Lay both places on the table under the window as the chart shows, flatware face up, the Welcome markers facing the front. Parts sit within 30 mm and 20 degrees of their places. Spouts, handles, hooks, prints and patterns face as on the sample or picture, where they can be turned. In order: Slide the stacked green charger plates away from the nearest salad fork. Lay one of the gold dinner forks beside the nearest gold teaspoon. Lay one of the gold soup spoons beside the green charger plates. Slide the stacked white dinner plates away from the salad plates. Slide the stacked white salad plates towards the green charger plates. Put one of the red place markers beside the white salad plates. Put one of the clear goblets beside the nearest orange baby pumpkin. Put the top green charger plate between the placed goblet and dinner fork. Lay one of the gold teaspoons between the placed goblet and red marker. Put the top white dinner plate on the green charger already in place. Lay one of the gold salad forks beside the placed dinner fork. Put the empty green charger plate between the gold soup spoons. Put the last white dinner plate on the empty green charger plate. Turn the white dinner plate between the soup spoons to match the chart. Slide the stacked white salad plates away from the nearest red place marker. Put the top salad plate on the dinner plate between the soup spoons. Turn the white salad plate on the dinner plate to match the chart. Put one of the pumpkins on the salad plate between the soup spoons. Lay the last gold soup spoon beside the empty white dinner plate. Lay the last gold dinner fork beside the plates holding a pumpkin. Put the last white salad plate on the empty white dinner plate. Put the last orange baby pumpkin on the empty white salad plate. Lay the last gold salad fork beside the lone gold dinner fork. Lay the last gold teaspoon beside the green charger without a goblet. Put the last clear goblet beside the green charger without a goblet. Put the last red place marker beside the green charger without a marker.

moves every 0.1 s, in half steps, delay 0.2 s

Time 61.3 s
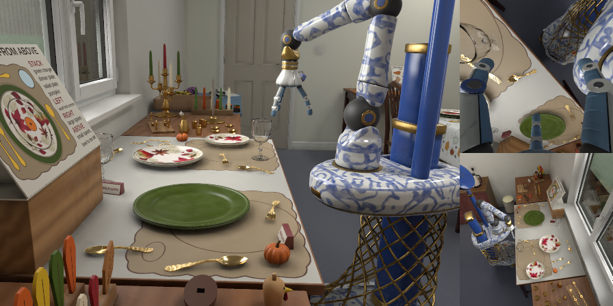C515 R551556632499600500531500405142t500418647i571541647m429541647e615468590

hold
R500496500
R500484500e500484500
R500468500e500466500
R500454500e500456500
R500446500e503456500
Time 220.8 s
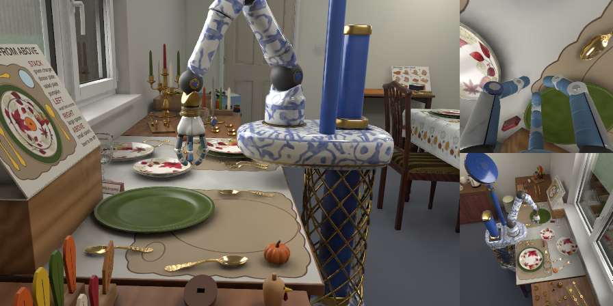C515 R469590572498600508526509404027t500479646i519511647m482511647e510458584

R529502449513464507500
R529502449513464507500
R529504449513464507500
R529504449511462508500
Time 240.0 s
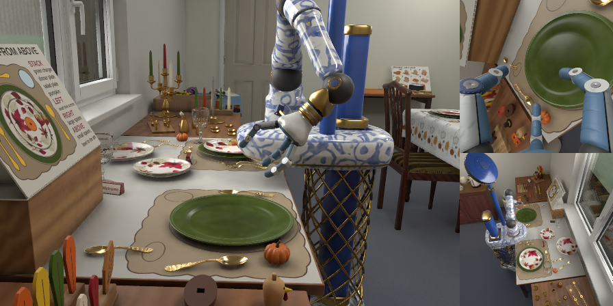C515 R513565501429571499571571500085t500444647i541524647m459524647e537466561

R392464506499498504500t500500499i494497499m506497499
R393468512501498506500t500509499i484491497m515491497
R392468516501498506500t500501500i499500500m501500500
R394472520499496504500t500503500i505503501m495503501
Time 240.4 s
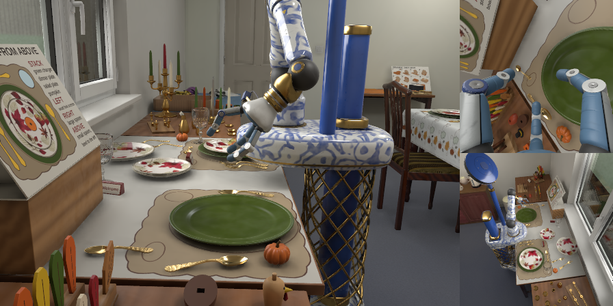C515 R490557502427569498569573501073t500451647i537521646m463521646e529463567

R394472527498496506500
R395476533
R395476536499498504500
R396478541499498504500
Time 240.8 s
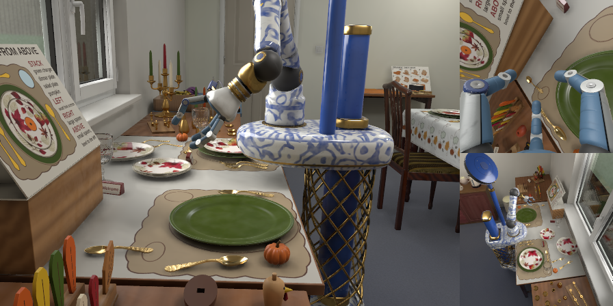C515 R468551507425566497566575503073t500455647i538522647m462522647e523460573

R398480545498496506500
R400482549
R403486556499498504500
R405486560501498506500
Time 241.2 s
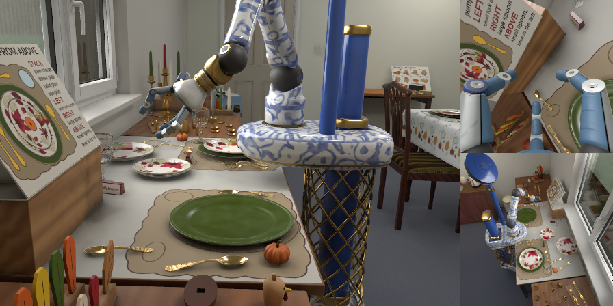C515 R446546515423564495564577504074t500455647i539523647m461523647e517458579

R409486565500498507500
R414488568498496506500
R416492575499496504500
R418494579499498504500
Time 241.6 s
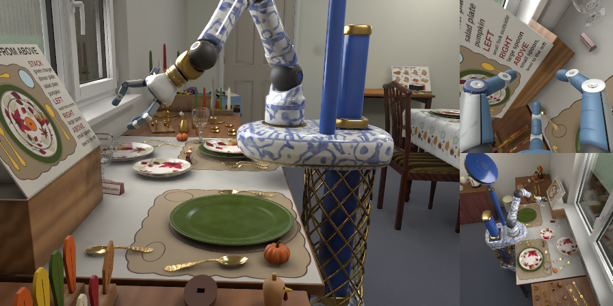C515 R427544528421561494561579505074t500455647i539523647m461523647e513456586

R423494583499498504500
R428496586499498504500
R433498592498498506500
R437500595498498506500
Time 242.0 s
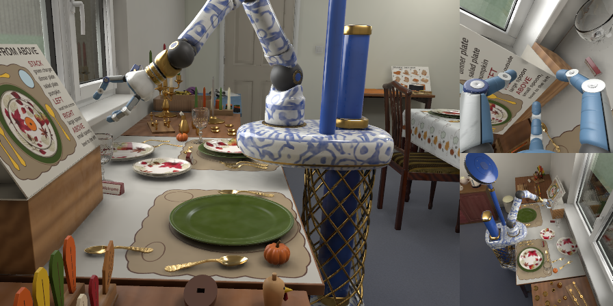C515 R410542545419558492558581506074t500455647i539523647m461523647e508456592

R443500597499496504500
R449502599499496504500
R455504603500498507500
R460508607500498507500
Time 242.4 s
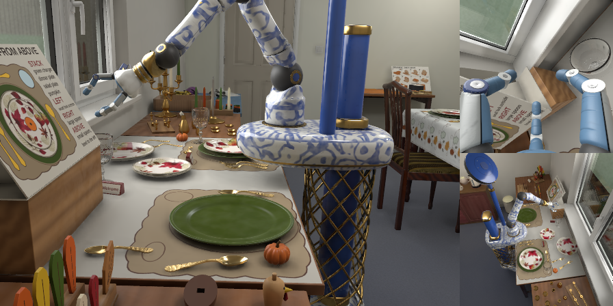C515 R395542567417555490555584507074t500455647i539523647m461523647e503456601

R464510607499496504500
R472512608499496504500e472512603
R479514611499496504500e477516621
R485516613498496506500e483524633
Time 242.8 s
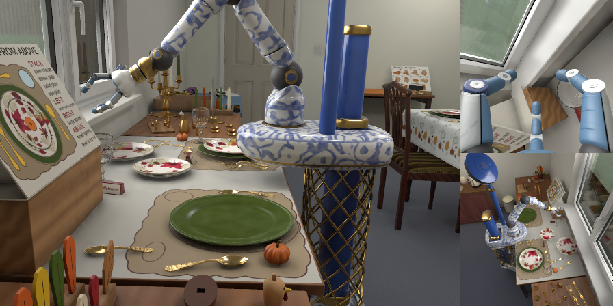C515 R388544586415552489552585507074t500455647i539523647m461523647e496457618

R492520613498496506500e491540656
R499522615499496504500e503558677
R505522617498498506500e520576684
R511522614498498506500e536590676
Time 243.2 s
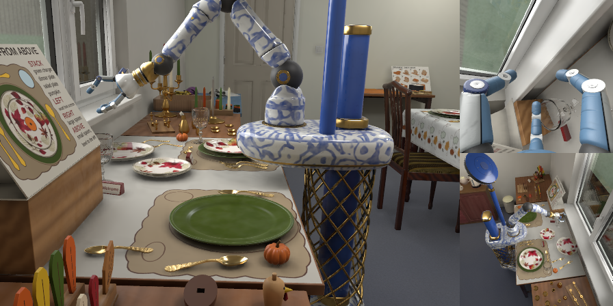C515 R386548609414549487549587509074t500455647i539523647m461523647e495465649

R518526612498496506500e552602661
R525530609498496506500e565608643
R534536606498496506500e575614625
R540538602498498506500e583610604
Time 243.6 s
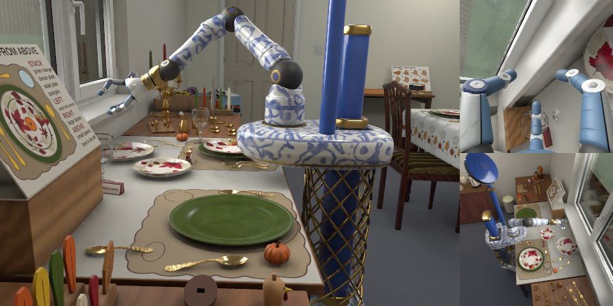C515 R389554633413547485546588509074t500455647i539523647m461523647e504484681

R543542598498498506500e587608585
R548548591498496506500e588602566
R554552586498496506500e593596552
R556554583498496506500e595592539
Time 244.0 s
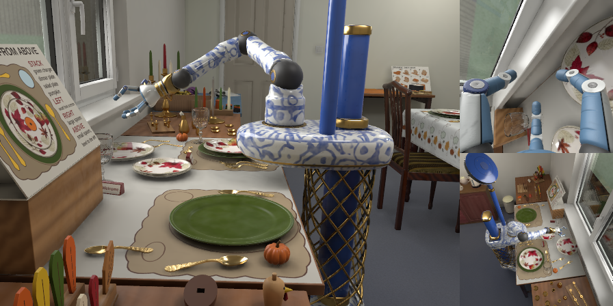C515 R397562654412544484543590509074t500455647i539523647m461523647e522505699

R558558577499498504500e592586527
R560564570499498504500e587582516
R563570563499498504500
R562576557499498504500
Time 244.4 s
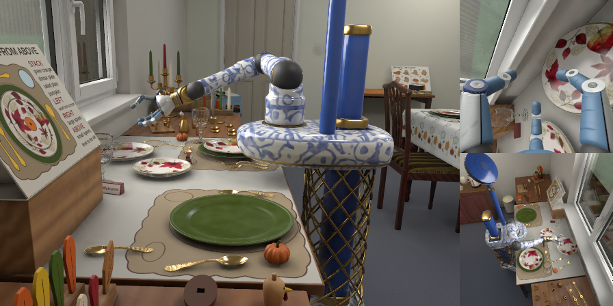C515 R409574671411541481540591510074t500455647i539523647m461523647e541523706

R553578546
R543578536499498502500
R528568523
R516552512
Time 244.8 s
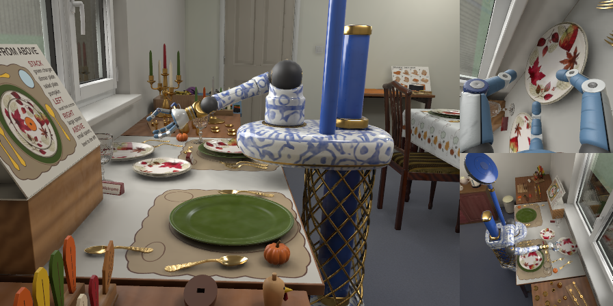C515 R422590682410538480537592510074t500455647i539523647m461523647e554537705

R508530503
hold
hold
hold
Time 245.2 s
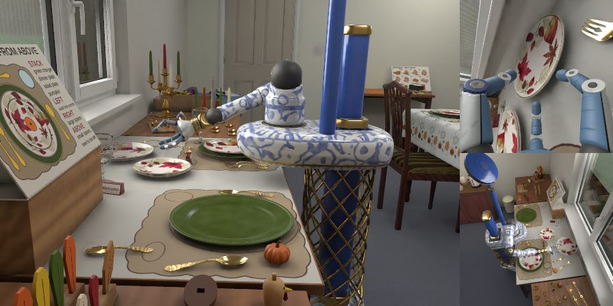C515 R425599684410538479537593510074t500455647i539523647m461523647e555542704

Rt500515501
Rt500511503
Rt500512502
Rt500514500
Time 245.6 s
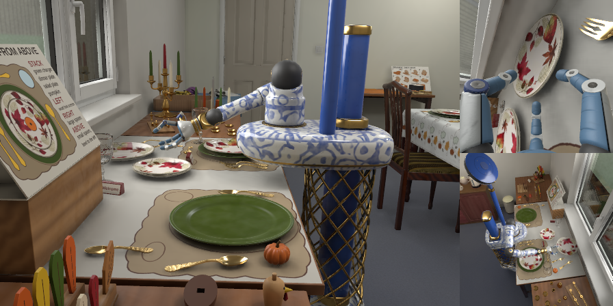C515 R425599684410538479537592510069t500463648i539523647m461523647e555542704

Rt500517498
Rt500515498
hold
hold
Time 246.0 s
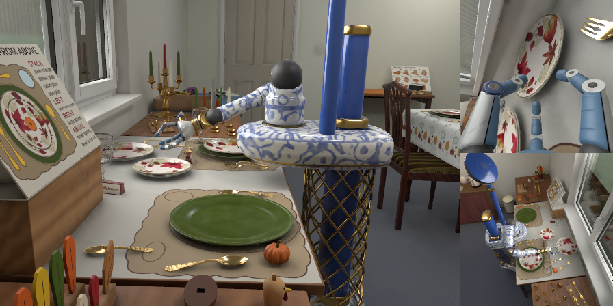C515 R425599684410538479537592510056t500483647i539523647m461523647e555542704

hold
R485516497
R472530495500498500500
R463532490
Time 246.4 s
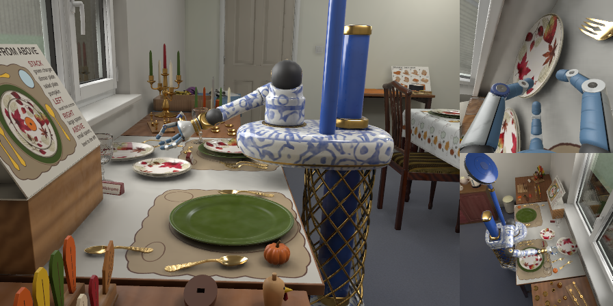C515 R425599684410538479537592510053t500486647i539523647m461523647e554543704

R463522490
R463512490
R463504490
R469496492
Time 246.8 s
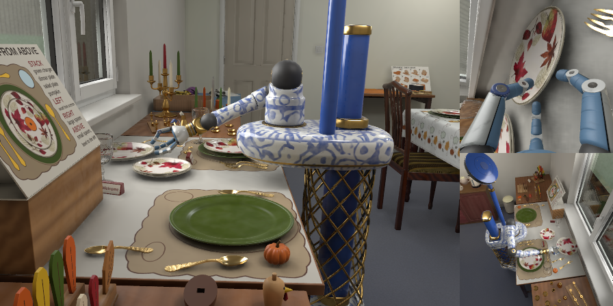C515 R417605682410538478537592510053t500486647i539523647m461523647e546547703

R473488493
R477480494
R477476494m501497500
R476476495i499498500
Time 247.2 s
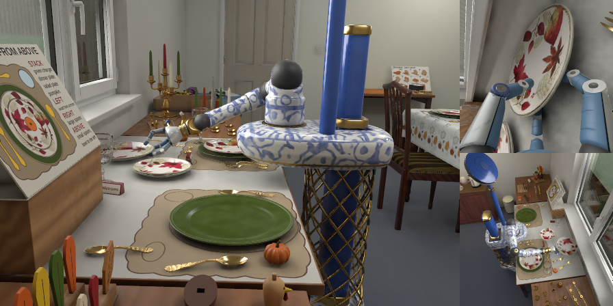C515 R410604681410538478537592510056t500486647i539525647m460525647e541547703

R476480495
R484488496m502497500
hold
hold
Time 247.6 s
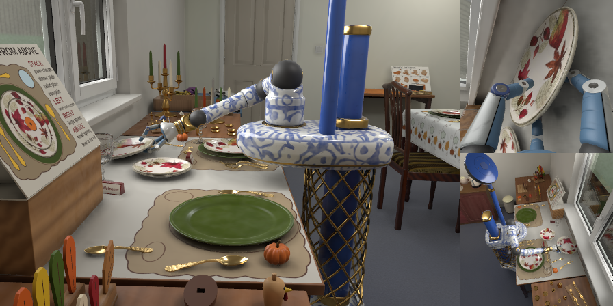C515 R406600680410538478537592510056t500486647i539525647m460525647e537544703

hold
Rt500521489
Rt500526482
Rt500525481
Rt500520478
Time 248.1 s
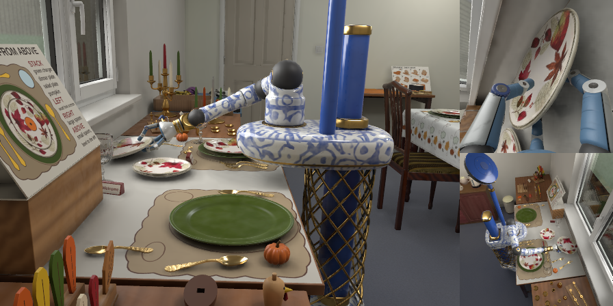C515 R406600680410538479537592510048t500498641i539525647m460525647e537544703

Rt500518478
Rt500516475
Rt500515480i500492500m501491500
Rt500513485i500489500m501488500
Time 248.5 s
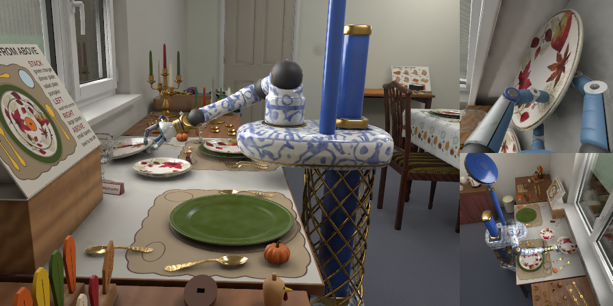C515 R406600679410538479537592510064t500517625i540532647m460533647e536544703

hold
hold
R503488500499500504500
R504480501499500509500
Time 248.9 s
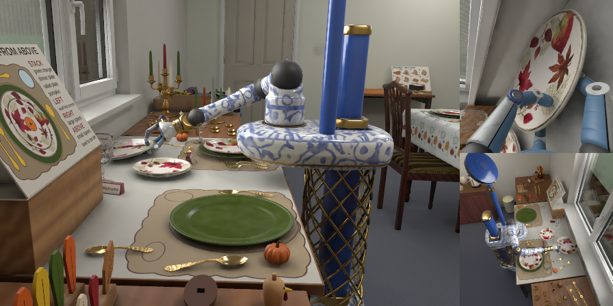C515 R406600680410539479538592510069t500521623i540534646m460536646e536544703

R509476501496500512500
R510476503497500515500
R509478501496500516500
R510476503496500519500
